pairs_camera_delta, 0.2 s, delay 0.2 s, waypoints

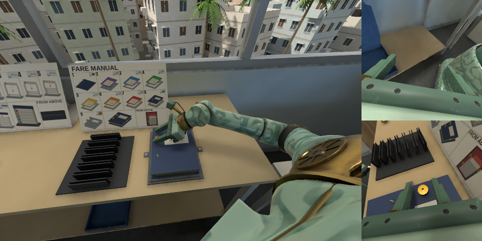R -95 61 565, -81 41 41, 1 -69 72, 44. L -356 515 457, 55 -12 83, 78 42 -46, 110. Base. Head -37 43. Camera 1304, 0 -73 -69

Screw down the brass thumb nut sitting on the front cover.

R: position x=-1 y=-8 z=-7 rotation rx=+14.5 ry=+3.1 rz=-27.0 grip=-3 | base forward=+0 left=+0 turn_left=+0.0
